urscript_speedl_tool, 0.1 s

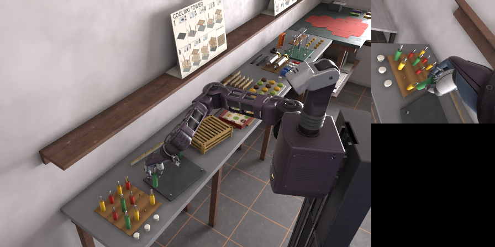R -113 918 861, -1 100 0, -99 -1 11, 11, tips 13 25 104, 20 49 105, 5 49 105, -8 34 49, -18 34 44. Base. Camera 1090, 0 61 79, 100 -1 0

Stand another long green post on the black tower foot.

speedl(in_tool([-0.173, -0.153, 0.055, 0.00, 0.00, 0.00]), a=5)
rq_move(255)
set_thumb([0.000, 0.000, 0.000])
set_index([0.000, 0.000, 0.000])
set_middle([0.000, 0.000, 0.000])
set_ring([0.000, 0.000, 0.000])
set_little([-0.004, 0.008, -0.009])
set_base([0.000, 0.000, 0.00])
